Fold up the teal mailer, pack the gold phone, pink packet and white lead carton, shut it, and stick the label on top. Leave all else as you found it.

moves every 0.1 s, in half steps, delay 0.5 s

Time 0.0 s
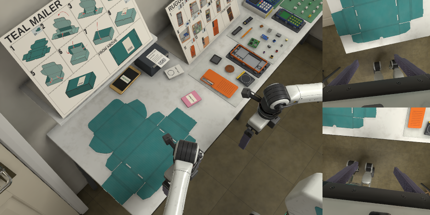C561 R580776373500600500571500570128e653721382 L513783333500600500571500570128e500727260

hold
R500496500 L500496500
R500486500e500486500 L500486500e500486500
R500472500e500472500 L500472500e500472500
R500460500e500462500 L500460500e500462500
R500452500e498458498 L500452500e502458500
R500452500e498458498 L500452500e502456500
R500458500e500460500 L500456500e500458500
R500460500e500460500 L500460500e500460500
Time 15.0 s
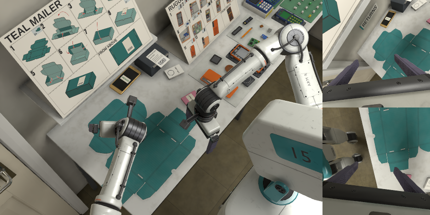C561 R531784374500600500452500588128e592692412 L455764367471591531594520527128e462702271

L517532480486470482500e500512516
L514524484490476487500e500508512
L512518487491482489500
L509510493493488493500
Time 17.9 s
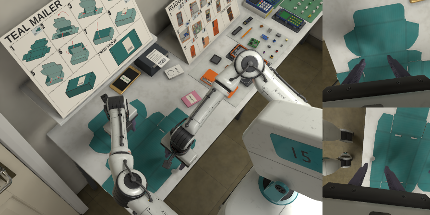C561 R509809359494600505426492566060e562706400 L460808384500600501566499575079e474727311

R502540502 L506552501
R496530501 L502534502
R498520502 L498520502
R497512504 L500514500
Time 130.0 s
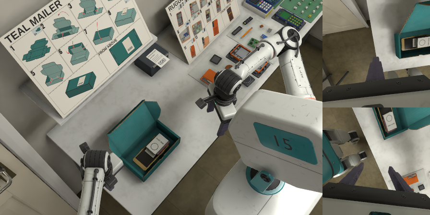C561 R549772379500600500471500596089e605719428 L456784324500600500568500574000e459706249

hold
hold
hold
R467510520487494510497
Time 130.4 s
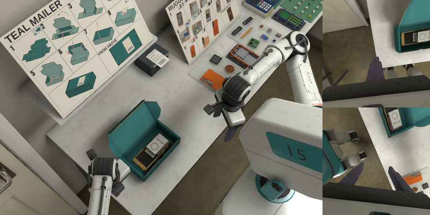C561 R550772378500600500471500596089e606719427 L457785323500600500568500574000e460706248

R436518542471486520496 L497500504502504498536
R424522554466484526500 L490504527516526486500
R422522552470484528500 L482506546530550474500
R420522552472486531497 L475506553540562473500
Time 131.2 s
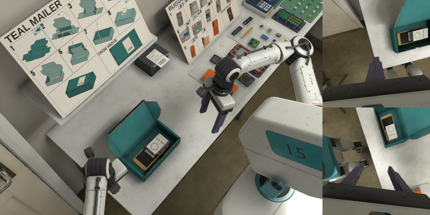C561 R535776388485596476459516590085e614730428 L455785328511599510580485559021e458711247

R421522550473490535500 L476508557560552492500e489554539
R422522552475490535497 L476508557563548494500e492554547
R427520549475490533500 L476506557567544497500e496566560
R434518544478494529497 L477506549561536500500e502578563
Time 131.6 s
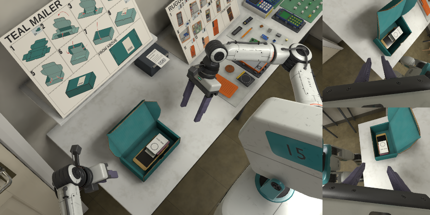C561 R519781399469583453445524580079e614740428 L450786340537587533590458509036e456721249

R441516536480496528500 L480504542554526501500e508576562
R450512530485496524497 L484504532546520502500e514560564
R470510516492498513500 L491506519526510501500
R489502505497500506497 L497502508
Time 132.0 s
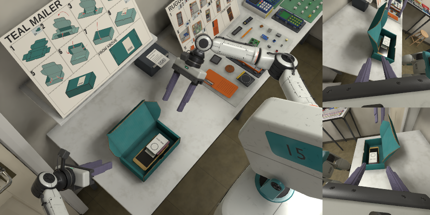C561 R503786410455562435433524570073e603750426 L445788352557564551581461457036e454734260

hold
R500498500502500500497
hold
R498500500500500498497
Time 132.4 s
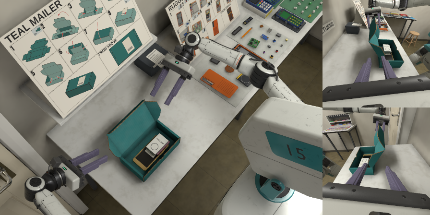C561 R493789416449546427427521565067e588754421 L442789360566546559573479435036e456747273

hold
R500500500500500500497
hold
R500500500500500500497
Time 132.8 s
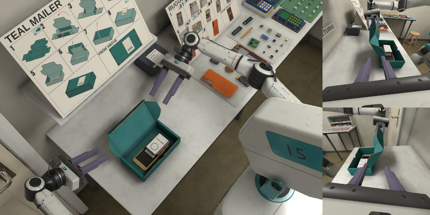C561 R493789416449546428427520565061e588754421 L442789360566546560573479435036e456747272

hold
R500500500500500500497
hold
R500500500500500500497
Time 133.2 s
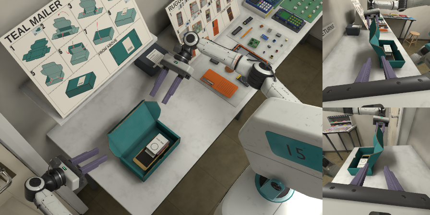C561 R493789416449546428427521565055e588754421 L442789359566546560573479435036e456747272

hold
R500500500500500500497
hold
R500500500500500500497
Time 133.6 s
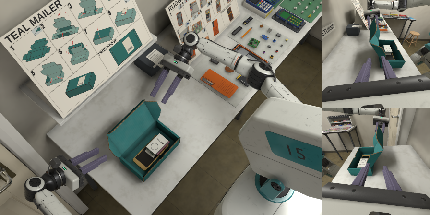C561 R493789416449546428427521565049e588754421 L442789359566546560573479435036e456747272

hold
R497500494500500500494 L505500505
R481500475 L523500523
R465500459 L537500539500500500497e502518502
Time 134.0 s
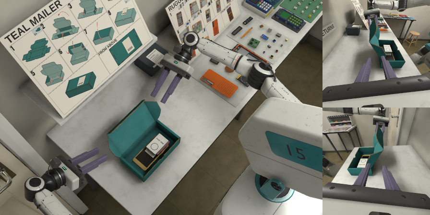C561 R493789416449546428427521565043e588754421 L442789359566546560573479435036e456747272

R458498452 L541500544e503516504
R462498455500500500495 L539498542e501508504
R468498455 L541496538e500504500
R478496457500500500471 L542496530500500500465e499502496
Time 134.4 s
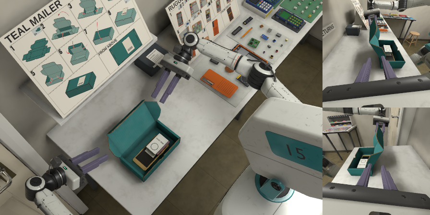C561 R490789413449546428427521565034e587754420 L446789363566546559573479435036e456747272

R496490457 L539490511
R509490465 L533486494
R506494473 L524492499
R501496478501500504500 L517494506506498503500
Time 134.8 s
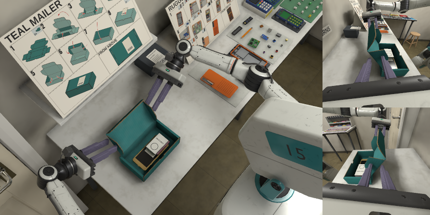C561 R483788405449546428427521565029e584756419 L453788370566546559573479435033e456750273

R505498474517500520500 L522496501520498519500
R515498466531500536500e583518515 L531496492536498535500
R522498459536500545500e595518513 L538496485541498544500
R524504459538500545500 L541500483543498544500
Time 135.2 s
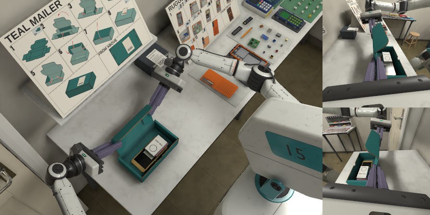C561 R484787400449547428427521565003e588757420 L458787369566547559573479435005e456749268

R522510459538500545500 L538506485543498542500
R519514460536498545500 L536508487543500542500e524508425
R519516462536498545500 L536512489543500542500e525506435
R519520464536498547500 L536516489543500542500e528514443
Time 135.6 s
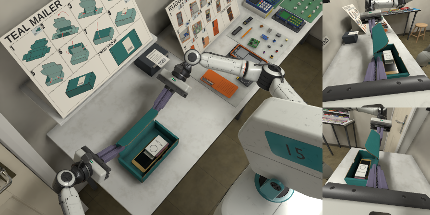C561 R489787395436548439426485566003e603759423 L463787365553548570573515434005e457751252

R517526464536498547500 L534520490543500542500e533530450
R512526467533498543500 L529522494539500538515e531536462
R505516474519500525500 L522512501523500521500e520530483
L515502506e508518497
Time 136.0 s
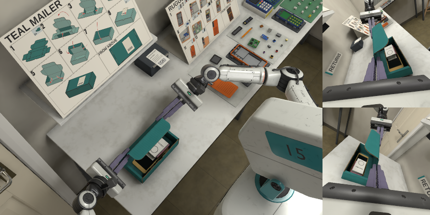C561 R494789391424542451436448556003e621764421 L468790361540542581563551442005e462752234

R495504491500500502500 Le501508504
R498502500 L494502497502500500500
L481504477502500500500
L463504457e520504470
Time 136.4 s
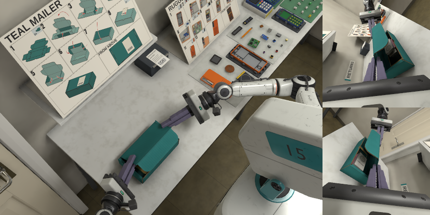C561 R498793386414530459453422541003e631770416 L473793358531530590546579458020e468756225

L451502441e527508465
L450496439496498499500e521494466
L462474453478492501500e500444472
R500502500 L478452467460486501500
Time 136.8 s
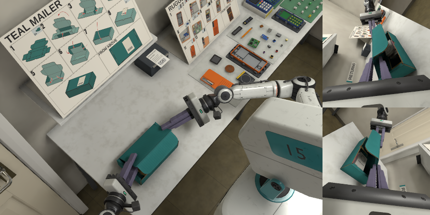C561 R497793386414530459454421541003e631770416 L472794357531529591546579459020e469757224

L495442477453484502500
L510446485456484500500
L521450493456484500540
L536454503449482501500
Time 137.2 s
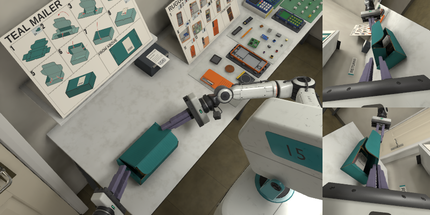C561 R497793385414530459453421540003e631770416 L462792345529535589547576455020e472753217

L548458517445478501500
L554472531445476501500
L559488540443478501500
L560504546441478502500
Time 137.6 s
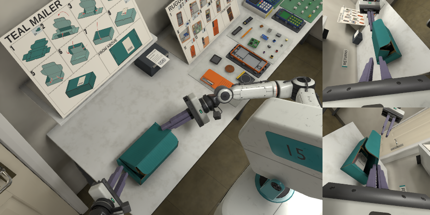C561 R497793385414530459454421540003e631770416 L464780341518564575552558438020e469742218

L558516546441478504500e492454693
L549538541441478504500e511434659
L536550531445480503500e523434628
L518536517467488502500e520462573
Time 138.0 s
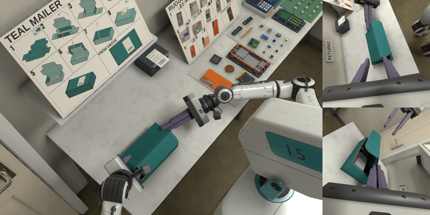C561 R497793385414530459454421540003e631770416 L475774347508589545562531428060e456746250

L505512505490496501500
hold
hold
hold
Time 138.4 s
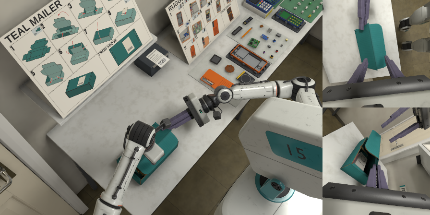C561 R497793385414530459454421541003e630770416 L486780355501600504574502432060e457734286

hold
L500502502
hold
hold
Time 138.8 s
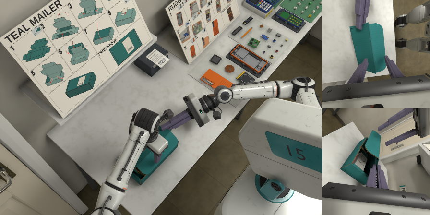C561 R497793385414530459454421541003e631770416 L486782356500600499575499434060e458732289

hold
L489520488498502498500e496490483
L481536479497504496500e490496470
L484534484e493506479
R500500500500500502517 L495524495
hold
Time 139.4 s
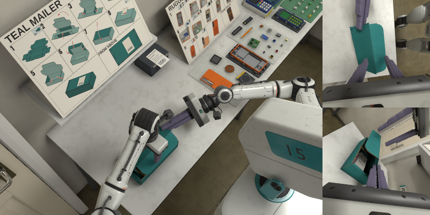C561 R497793385414530459454421541003e631770416 L486782356500600499575499434060e458732289

L500502500
R500500500498500500500
R500498500
R508500503498502500500
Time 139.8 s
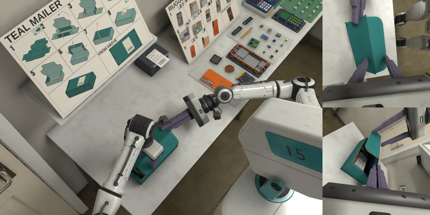C561 R497794385414530459454421540003e631770416 L483789353503600498573497432060e457733285

R519500509498504498500
R531500524
R535500541495502495520
R515498552475510476500
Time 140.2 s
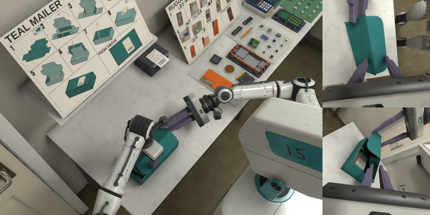C561 R497794386414529459454421541020e631771416 L483789353502600498574497432060e457733285

R486492557455520458500
R463492548446528448500e443456537
R449496532445530446500e427462533
R437498518446532448500e412470527
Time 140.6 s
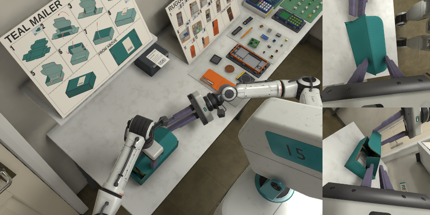C561 R503794391414531460453424544020e637768415 L483789353502600498574497432060e457733285

R428500507450534449500 L500502500
R424504494452536449500
R419508485452538451500
R419514475452538453500
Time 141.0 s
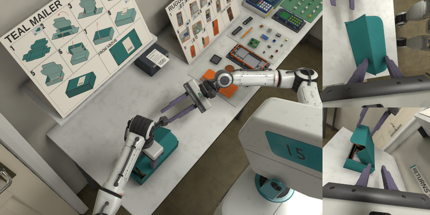C561 R497793401420545461444465575040e626761422 L483789353502600498574497432060e457733285

R420516467454540453500
R427522460456540452500
R433528455458540452500e398478462
R446536448458542452500e411484458
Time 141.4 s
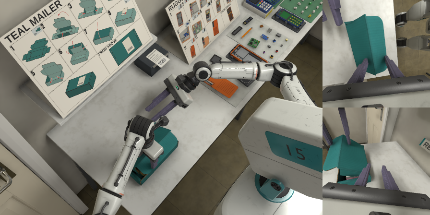C561 R478794399431561461466521592040e603756424 L483789353502600498574497432060e457733285

R461544444458544452500e425494456
R486556442458542452500
R505558446461538457500 L500502500
R520546456475524472500 L496510501507500507500
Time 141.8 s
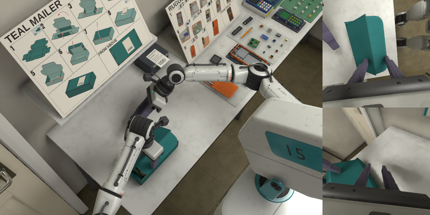C561 R464798391441569458501553585040e579752417 L483789353502600498574497432060e457733285

R524526471 L493518505514500516500
R516510486 L493524507516500516500
R506502497500500500500 L490526511513500512500
L486526512
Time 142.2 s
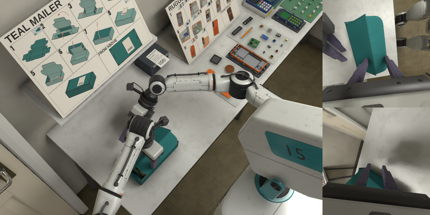C561 R460809379453574451545567559040e567753409 L483789353502600498574497432060e457733285

L484524514500500502500
R500500500 L486520512496500497500
L488518511495500493500
L491512509493500491500
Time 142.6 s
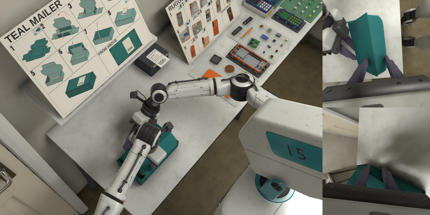C561 R464813375454574451550567554040e569755410 L482793355492599508573511433060e456735281

L493510507495500493500
L495512505
L500514500503500504500
L503520496511500512500
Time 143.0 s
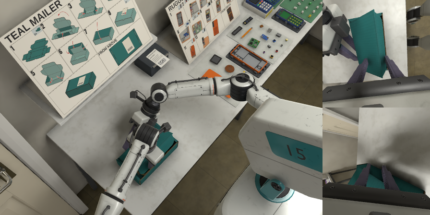C561 R464813375454574451550567555040e569755410 L480797357493600506573509432060e457736283

R500498502 L505522495513500512500
R494490517 L507520493
R489480537 L509518491497500496500
R499474550 L509518491486500486500
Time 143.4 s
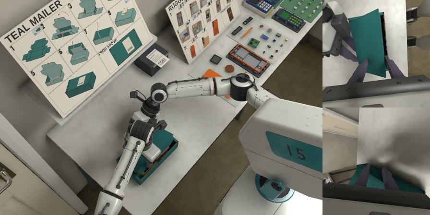C561 R463813375454574451550567555040e569755410 L479799357493600506573509432060e457737284

R513470552 L509516491481500479500
R514480534 L509518491481500479500
L512524489483500480500
R498502500 L512528489
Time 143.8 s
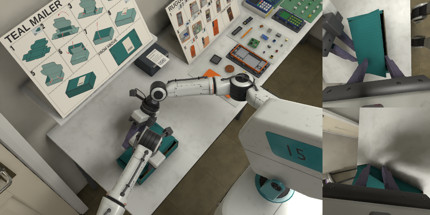C561 R462811379455574451550567554040e568754410 L480802357489599511572515433061e456739281

L507524493
L505512495495500495500
hold
hold
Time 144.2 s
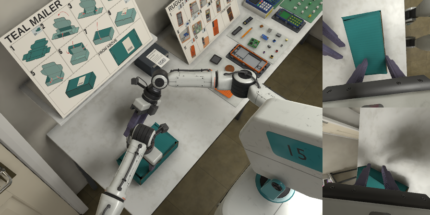C561 R465806386455574451550567554040e570752412 L481803355500600500573500432062e457740284

hold
hold
hold
R498502502
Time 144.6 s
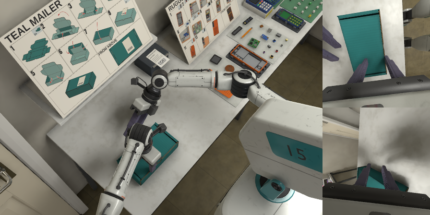C561 R464806386455574451550567554040e570752412 L482805355502600498573497432060e457741285

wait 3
R517486537515488510486e521484521 L509484493500500500500e499484494
R537472572530478520500e547476539 L510452487504500503500
R547464589537472525500e559474542 L498426488504500503500
R549466587539468523500 L480424485
R545468589541468522500 L448450481498500500500
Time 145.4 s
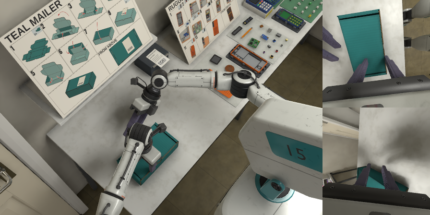C561 R464807386455574451550567555040e569752411 L482805355502600498573497432060e457741285

R545468587541468522500 L424482478498500500460
R545470585545466522500 L413500474500500500460
R545472585548464521500 L416506477500500500460
R543472584550464519500e554478517 L450504485500500500460
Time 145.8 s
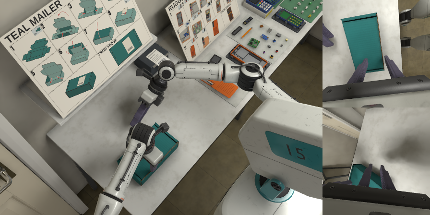C561 R472801401451577459530559575026e581747420 L482794353500600501573501432060e456734281

R543476584550464517500 L482502496500500502472
R545478585552464517500
R545478585554464515500
R545478587557466512500
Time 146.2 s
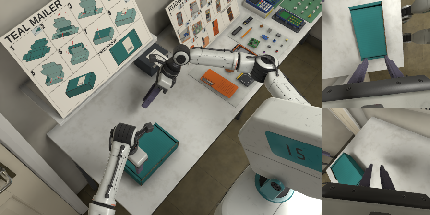C561 R483793422446580474496528596026e593744425 L463790347500600500573500432028e454733273

R545480587559466510500
R545480587557466508500e554492501
R543482584556470505500e548490500
R543480586556474505500e549494498
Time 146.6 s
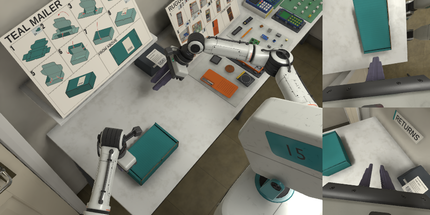C561 R492788438441580489472493596026e606741427 L461790347500600500573500432000e454733272

R541482582550476503500e541498497
R527488552530486500500
hold
R500500502502500500500
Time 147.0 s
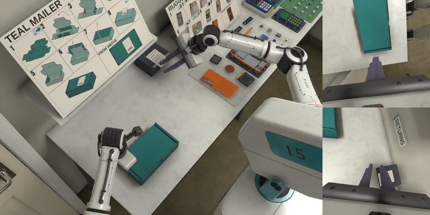C561 R501784457436576507452453574026e617739428 L461790347500600500573500432000e454733272

hold
hold
R504510501520498515500
R508520499538496529500
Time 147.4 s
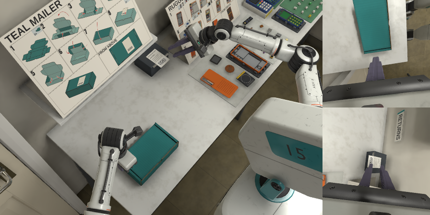C561 R508781471433571520444434550026e622739428 L461790347500600500573500432000e454733272

R515526496542492536500
R513526494538490535500
R507526493525488526500
R501520490510486515500
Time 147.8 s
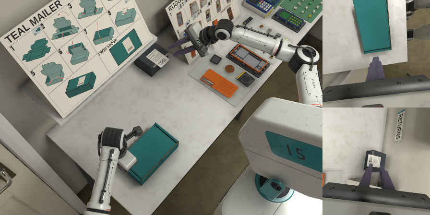C561 R508781471431570521445431548026e626740427 L461790347500600500573500432000e454733272

R501518494504488513500e497478506
R503516504504494513500
R507516511504496513500e482458512
R500520502498488512500e466444516
